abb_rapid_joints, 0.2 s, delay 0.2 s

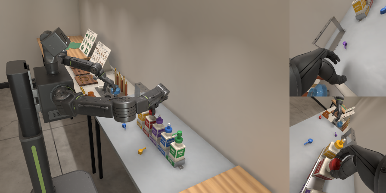R joints 104 55 -108 88 128 -60 -55, 540 -222 156, 0 -1 -100, 22 97 -2, 32, tips 12 17 104, 20 61 105, 5 62 105, -8 34 53, -18 33 48. L joints 83 81 -93 125 72 -47 20, 453 269 90, 0 0 -100, -87 50 0, 45, tips 12 -11 104, 20 -68 105, 5 -68 106, -8 -34 55, -18 -33 50. Torso joints 640. Base. Camera -46 -1177 829, 43 78 -45, 88 -47 4
T_ROB_R: MoveAbsJ [104.5,54.6,-108.3,87.9,127.6,-60.2,-55.0], vmax, fine, tool0;
T_ROB_R: g_MoveTo 32.2;
T_ROB_R: Set_thumb [12.3,16.6,104.4];
T_ROB_R: Set_index [20.2,60.8,105.0];
T_ROB_R: Set_middle [5.0,62.1,105.4];
T_ROB_R: Set_ring [-7.9,33.6,52.9];
T_ROB_R: Set_little [-17.6,32.9,48.5];
T_ROB_L: MoveAbsJ [83.1,80.8,-93.3,124.6,71.6,-46.8,19.7], vmax, fine, tool0;
T_ROB_L: g_MoveTo 44.9;
T_ROB_L: Set_thumb [12.4,-10.6,104.2];
T_ROB_L: Set_index [19.9,-68.1,105.2];
T_ROB_L: Set_middle [5.4,-68.2,105.5];
T_ROB_L: Set_ring [-8.3,-33.6,55.2];
T_ROB_L: Set_little [-17.8,-33.0,49.8];
Set_torso [640.1];
Set_base [0.0,0.0,0.0];

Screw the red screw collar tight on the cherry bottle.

T_ROB_R: MoveAbsJ [120.3,57.9,-125.9,110.2,82.2,-43.2,32.7], vmax, fine, tool0;
T_ROB_R: g_MoveTo 16.8;
T_ROB_R: Set_thumb [14.3,30.5,101.4];
T_ROB_R: Set_index [19.2,55.1,104.2];
T_ROB_R: Set_middle [5.0,53.1,102.3];
T_ROB_R: Set_ring [-7.9,33.4,49.9];
T_ROB_R: Set_little [-17.3,32.9,45.6];
T_ROB_L: MoveAbsJ [83.1,80.6,-93.3,124.5,71.5,-46.8,19.8], vmax, fine, tool0;
T_ROB_L: g_MoveTo 45.0;
T_ROB_L: Set_thumb [12.5,-10.4,104.1];
T_ROB_L: Set_index [19.9,-67.6,105.2];
T_ROB_L: Set_ring [-8.3,-33.6,55.0];
T_ROB_L: Set_little [-17.6,-33.0,49.9];
